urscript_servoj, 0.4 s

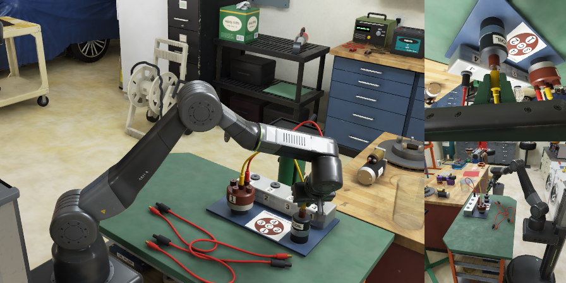R joints 43 53 52 40 77 -98, 594 -373 146, 44 44 -78, -70 71 0, 14. Torso joints 521. Base. Camera -503 -879 904, 71 56 -43, 63 -78 2
servoj([0.7464, 0.9202, 0.9073, 0.6955, 1.3429, -1.7018])
rq_move(222)
set_torso([0.521])
set_base([0.000, 0.000, 0.0000])

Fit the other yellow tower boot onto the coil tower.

servoj([0.7457, 0.9370, 0.9114, 0.6975, 1.3269, -1.7129])
rq_move(255)
set_base([0.000, 0.000, -0.0001])
